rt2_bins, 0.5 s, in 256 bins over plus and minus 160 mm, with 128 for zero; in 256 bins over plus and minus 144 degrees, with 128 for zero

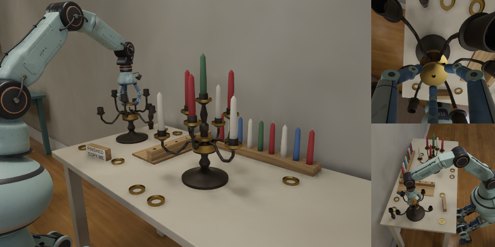R 557 38 911, -2 -2 -100, -53 -85 3, 52, tips 0 -32 146, 30 17 146, -30 17 146. Base. Camera -479 -931 1172, 82 51 -26, 52 -85 -3

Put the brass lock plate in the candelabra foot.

0 127 127 126 128 128 128 189 128 128 128 128 128 128 128 129 129 128 128 128
